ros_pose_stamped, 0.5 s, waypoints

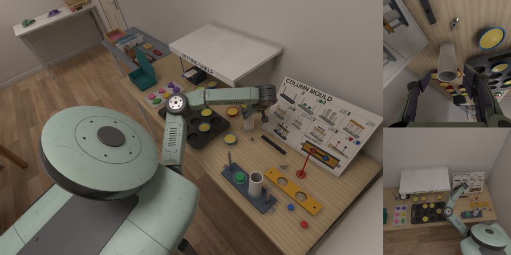R 789 -79 965, 33 38 -87, -75 66 0, 70. Base. Camera 51 -365 1764, 49 48 -73, 54 -82 -18
pose: {position: {x: 0.7890, y: -0.0788, z: 0.9653}, orientation: {x: -0.398, y: 0.880, z: 0.108, w: 0.235}}
gripper: {position: 0.0701}
base: {forward: 0.0000, left: 0.0000, turn_left: 0.000}

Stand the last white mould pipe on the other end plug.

pose: {position: {x: 0.8059, y: -0.0597, z: 0.9216}, orientation: {x: -0.398, y: 0.880, z: 0.107, w: 0.235}}
